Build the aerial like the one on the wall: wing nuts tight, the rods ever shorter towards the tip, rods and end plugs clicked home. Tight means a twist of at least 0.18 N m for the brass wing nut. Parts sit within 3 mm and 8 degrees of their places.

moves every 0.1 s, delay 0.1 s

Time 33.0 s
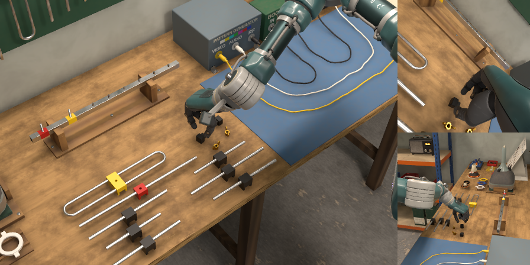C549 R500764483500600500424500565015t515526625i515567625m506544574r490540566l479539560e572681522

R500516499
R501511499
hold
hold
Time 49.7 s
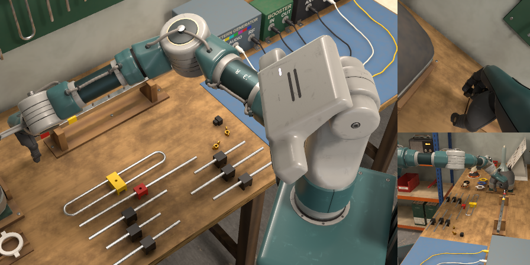C549 R400756462499600499437501577033t515512624i514575624m507544574r490540566l479539560e495682466

R498477498i492507499
R508463497501501500500i493505499
R520458493i497502500
R536465489i501500500e525477520
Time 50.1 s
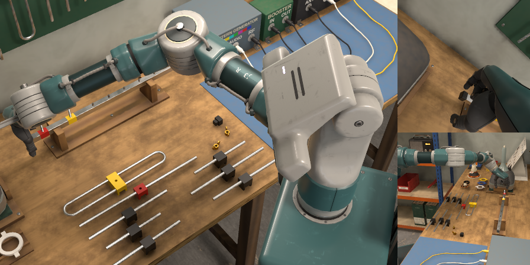C549 R400748462500600500439500579038t515511624i513583625m507544574r490540566l479539560e494678465

R549481486i502499501
R557493485
R559499485500499499500
R559501485e536498521
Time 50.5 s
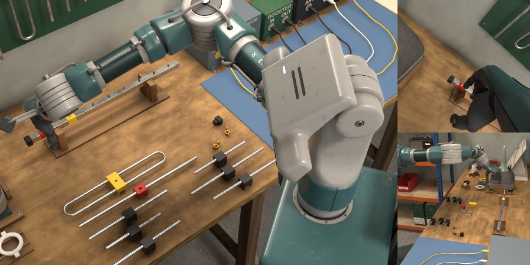C549 R417738457499600500439499579038t515511624i514583625m507544574r490540566l479539560e506671474

R558503485e533498517
R556511485e532503516
R551522486e525510512
R537535490e515516508
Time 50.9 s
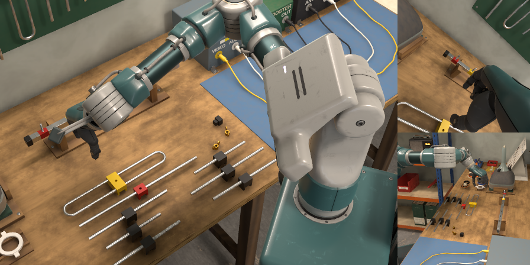C549 R440740451499600501438499579038t515511624i515583626m507544574r490540566l479539560e520670481

R523542493e504520503
R510538496e497516500
R504526498
R501512499
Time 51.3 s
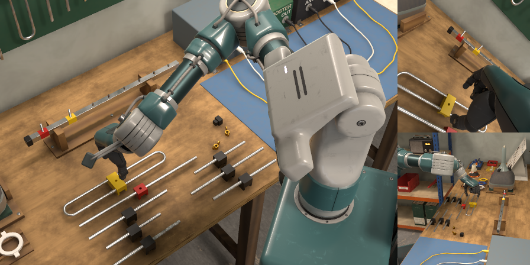C549 R452755448500600500438500579038t515511624i515583626m507544574r490540566l479539560e523677483

R501504499
hold
hold
R500500499
R500505499
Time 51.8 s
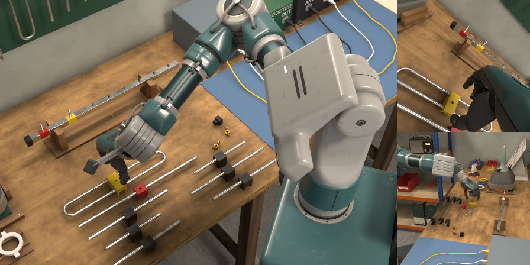C549 R452758448500600500438500579038t515511624i515583626m507544574r490540566l479539560e522678483

R500512499500499500500
R501517499
R501518499
R501516499
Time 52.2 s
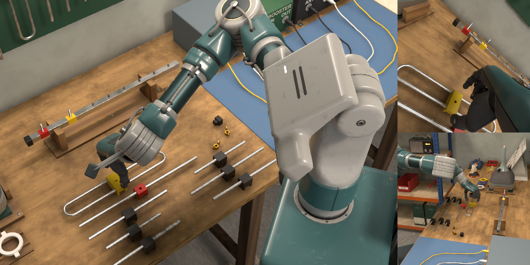C549 R451762448500600500438500578038t515511624i515583626m507544574r490540566l479539560e521681482

R500512498
R500506498
R500502499
hold
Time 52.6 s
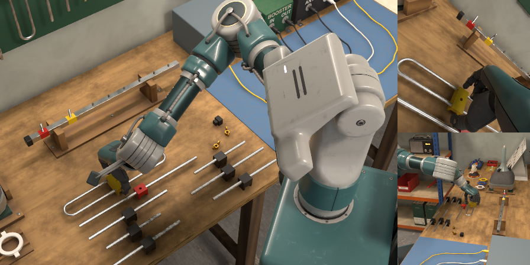C549 R451767448500600500438500578038t515511624i515583626m507544574r490540566l479539560e520683482

hold
hold
Rt500505501i501496500
hold
Ri500496500
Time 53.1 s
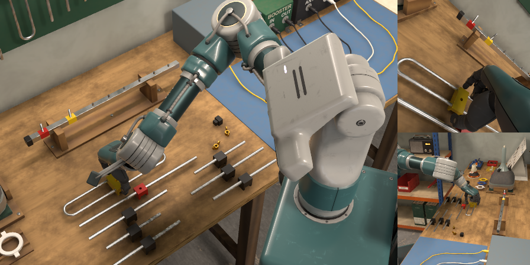C549 R451768448500600500438500578035t515513624i515581626m507544574r490540566l479539560e520683482

Rt500503500i500495500
Rt500504500i500495500
Ri500494500
Rt500503499i500496499
Rt501508498i501491498m500500498r500501498l500500498
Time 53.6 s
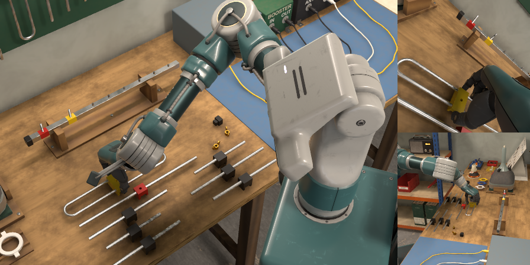C549 R451768448500600500438500578029t515516625i515576626m507544574r490540566l479539560e520683482

Rt501514497i502487497m500500497r500500497
Rt501515498i502487498l501500497
R501494499t501516498i501486498m500500497r500500497l501501497
R501485499m500500497r500500497
R500471499500499501500m500500497r500500497l500500498
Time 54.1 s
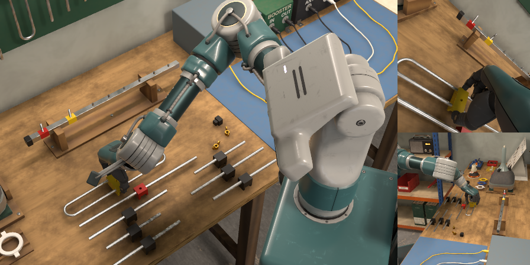C549 R451767448500600500438500578028t515518624i516575625m507544571r490540563l479539557e520683482

R500459499500497501500t501514497m500500497r500500497l500500498
R500452500500493500500e518476506
R499452501501487499500i502485497m500500497r500501497l500501498e521476506
R497457504501482500500e527480507
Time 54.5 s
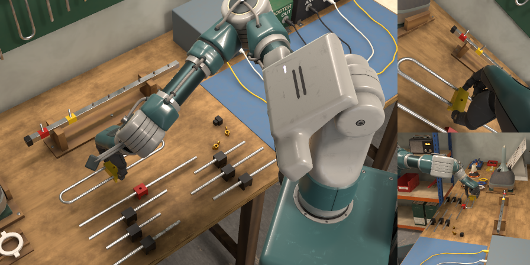C549 R451753448500600500434500575027t515518624i515576625m507544567r490540559l479540554e525677484

R495464507500481500500t500514498m500500497l500501498
R492472510500481500500
R490480512500481500500m500501498r499501499
R488487514500480500500
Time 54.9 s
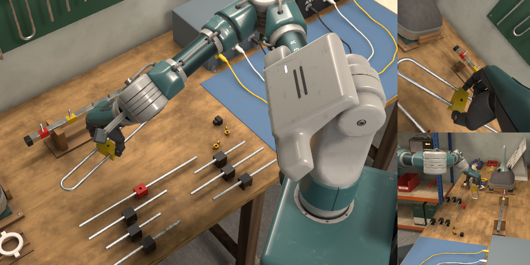C549 R449738451500600500417500556028t515517624i515575625m507544564r490541557l478541552e535671486

R486493517500480500500
R485496518500480500500r500502499l500501499
R485499519500481500500
R485499519501481501500
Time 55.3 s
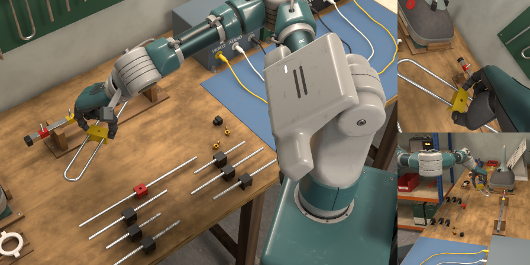C549 R444734458501600500405501531028t515517624i515575625m507545563r490542556l478541551e540671487

R485499519501481501500e500499500
R485499519500480500500e495498499
R485499519500480500500e493501499
R485499519501481500500e488502498
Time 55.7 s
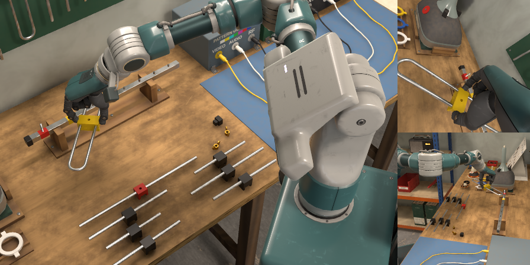C549 R437734466500600500400500505028t515517624i515575625m507545563r490543556l478542551e540671487

R485499519501481501500
R484498519501480501500
R485499518500480500500
R485499518500480500500
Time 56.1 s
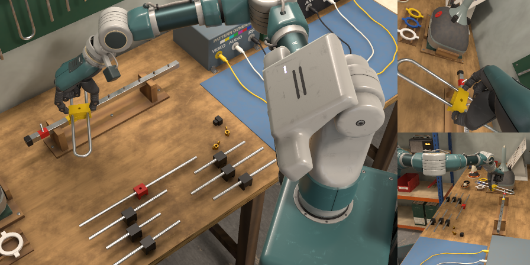C549 R431734475500600500402500478028t515517624i515575625m507545563r490543556l478542551e534672486

R485499518501481501500
R486501517501481501500
R487503515501482500500t502515498
R491508511500485500500
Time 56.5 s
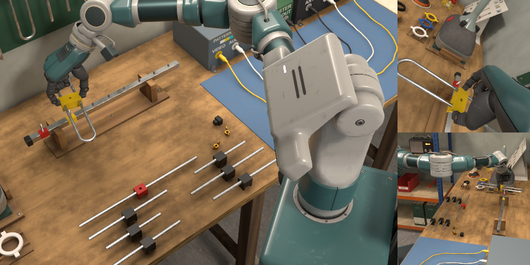C549 R424734483500600500412500453028t515517624i515575625m507545563r490543556l478542551e524677483

R495512505500489500500
R499512502501494500500
R501506499
hold
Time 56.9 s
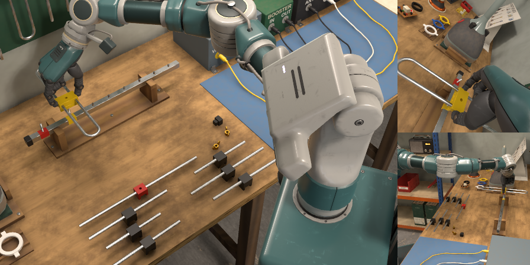C549 R421739486500600500421500439028t516517624i515575625m507545563r490543556l478542551e516681480

hold
hold
R500506499500499500500
R500512499500499499500e492504496
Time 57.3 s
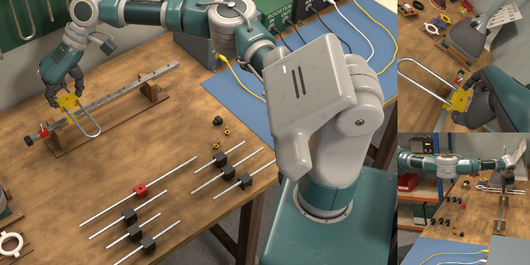C549 R422739486500600500421500439028t516517624i515575625m507545563r490543556l478542551e516681480

R500514498
R500510499
R501509498
R501509499
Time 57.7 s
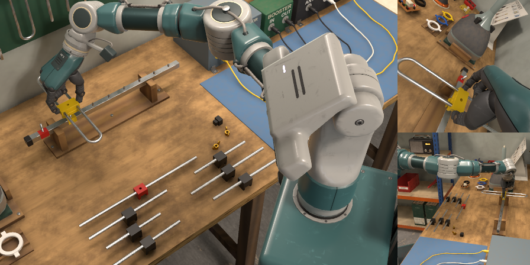C549 R421745486501600500421501438028t516517624i515575625m507545563r490543556l478542551e514683479

R501510498
R500511499
R501511499
R501510499
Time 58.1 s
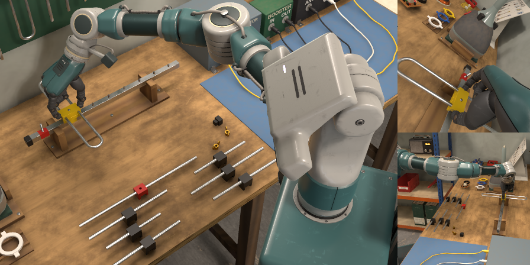C549 R421749486501600500421501438028t516517624i515575625m507545563r490543556l478542551e514685479

R501506498
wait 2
Rt500511498i501490498
R501499499t500504500i500496500
R501498499t500499500i500501500
Rt500499500i500501500
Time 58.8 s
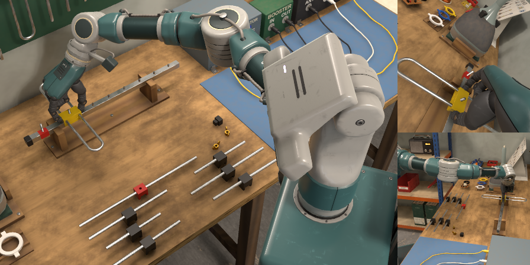C549 R421752486501600500421501438029t515517625i515576625m507545563r490543556l478542551e513686479

R501497498t500498500i500502500
R501494498t500498500i500502500
R501490498t500495500i500505500m500499502r500499501l500499501
R501486499t500494500i500506500m500499505r500500503
R501480499500500501500i500505500m500498507r500499504l501498505
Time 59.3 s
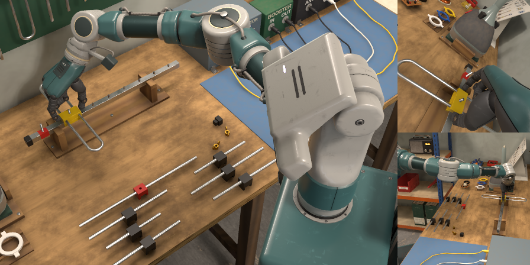C549 R421750486501600500421501438034t515513625i515579625m507545563r490543556l478542551e514686479

R502475498500498501500t500498500i500503500m500499507r500497505l501499503
R507476493500492501500m499500506r500498506l501499506
R513480487500486500500e502490502
R519489482500482500500r500501503l500499504
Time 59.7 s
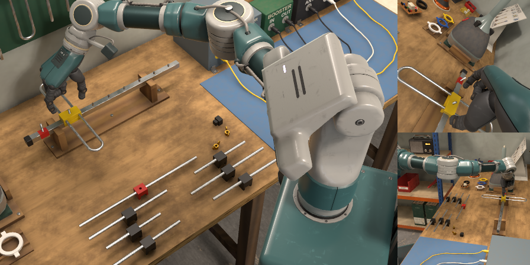C549 R422741486500600500424500435040t515509625i515584625m507543572r490540562l479540555e516682480

R522495479500480500500m500500501r500500502l500500502
R524499477500479500500l500500501
R524500476500479500500
R524500476500480500500
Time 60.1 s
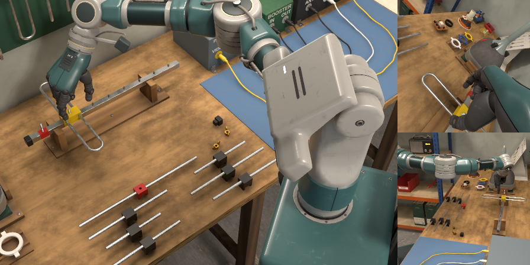C549 R430738478500600500444500417040t515509625i515584625m506543574r490540565l478539559e519681482

R524500476500480499500
R524500477500480499500e506499502
R524500476500480499500e504498502
R524499476500480500500e505498502
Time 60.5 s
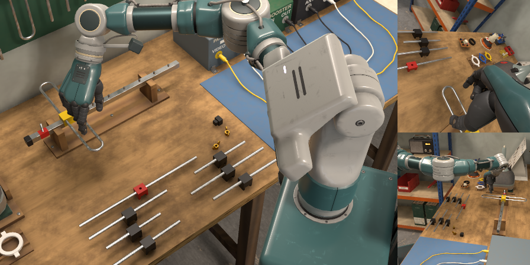C549 R440739469500600500470500405040t515509625i515584625m506543574r490540566l478539559e523681483

R524499477500480500500
R523499477500480500500
R523500477500480499500
R524500476500480499500
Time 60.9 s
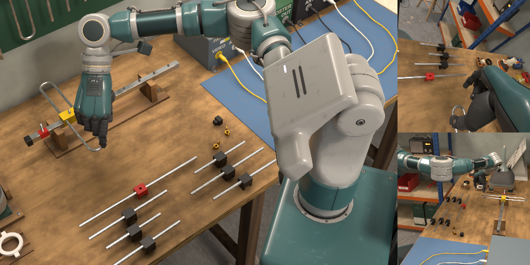C549 R449738460499600500498500400040t515509625i515584625m506543574r490540566l478539559e526680484

R524500477500480500500
R524501477500480500500e501499501
R523503478500480499500e499498500
R520510479500480499500
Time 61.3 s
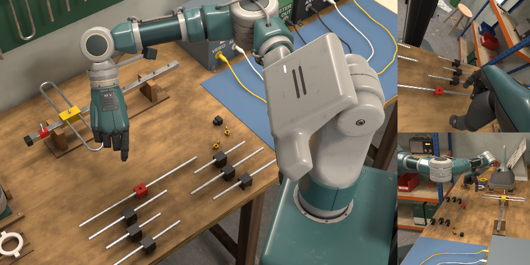C549 R458739451500600500526500403040t515509625i515584625m506543574r490540566l478539559e527681484

R517520482500480500500
R513533487500481500500
R509540491500483500500
R505536495500488499500
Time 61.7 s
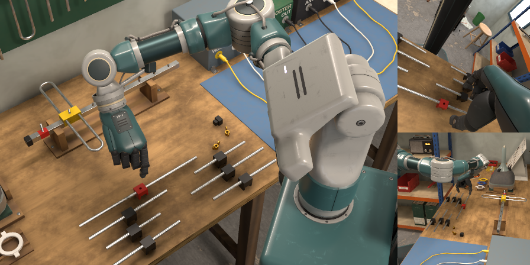C549 R465746444500600500552500414040t515509625i515584625m506543574r490540566l478539559e525683484

R502526498500493500500e491508496
R500513499
R500504499500499500500
hold
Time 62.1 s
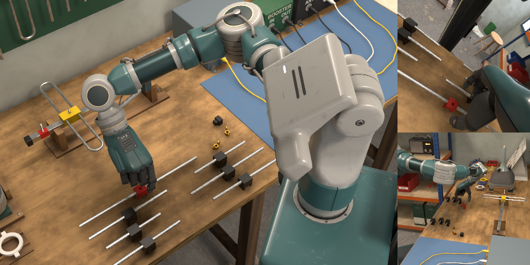C549 R466758443500600500562500421040t515509625i515584625m506543574r490540566l478539559e521687482

hold
hold
R500505499501501501500t500505500i500494500
R500511499t500510500i500489500
R500516499500501500500t500511500i500489500
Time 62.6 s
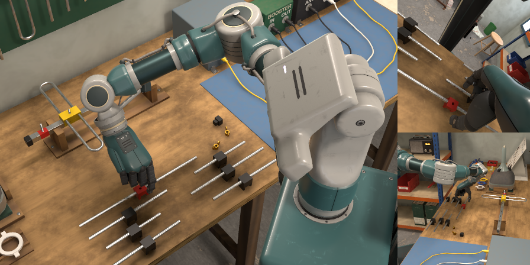C549 R466759443500600500562500421039t515510625i515583625m506543574r490540566l478539559e521687482

R500518499500501500500t499508500i500495500
R500516499t500502500i500497500
R501512500t500498500i500499500
R501506499t500503499i500494499m500500499
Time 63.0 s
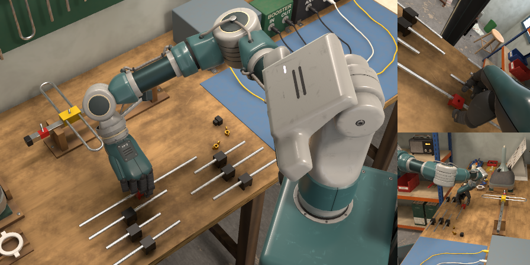C549 R466766443500600500561500421024t515520625i515574625m506543574r490540566l478539559e520690481

R500502499t500502500i500499500m500500501
Rt500505499i500496499m500501500
Rt500501500i500502500m500500501
hold
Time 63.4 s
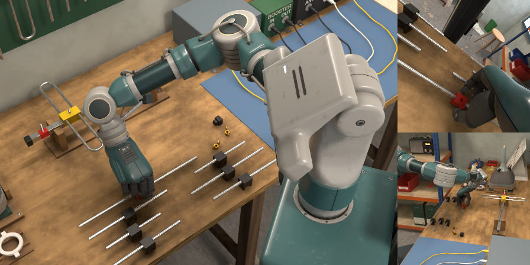C549 R466767443500600500561500421020t515523624i515570625m506544574r490540566l478539559e520691481

Rt500503501i500497501
Rt500504500i500497500
Rt500505500i500496500
Rt500505500i500495500
Rt500504500
